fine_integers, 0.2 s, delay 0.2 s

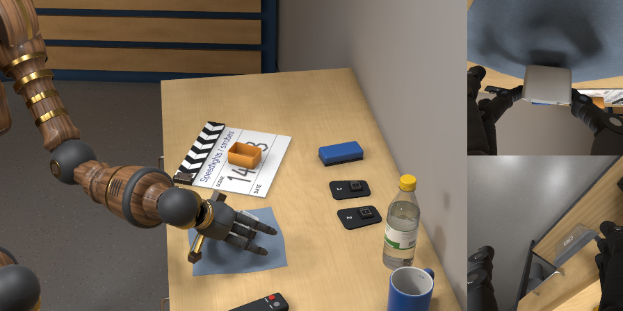R 699 -237 95, 0 0 -100, 0 100 0, 126, tips 0 -75 145, 23 74 147, 0 74 147, -23 74 147. L 651 320 49, 0 72 -69, -100 0 -1, 45, tips 0 33 145, 23 -78 145, 0 -30 146, -23 -77 145. Camera 1464 -640 1122, -53 62 -58, 77 64 -2
69883,-23672,9455,10,-31407,11,12610,0,-7529,14510,2303,7361,14675,0,7361,14675,-2303,7361,14675,65061,31970,4909,-17471,17393,7415,4529,0,3326,14498,2303,-7800,14473,0,-2973,14648,-2303,-7730,14544

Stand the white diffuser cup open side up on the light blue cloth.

69883,-23639,9460,5,-31413,16,12610,0,-7528,14510,2303,7361,14675,0,7361,14675,-2303,7361,14675,64399,31884,3187,-17047,17037,7940,3078,0,2589,14398,2303,-7835,14458,0,-1947,14437,-2303,-7770,14523
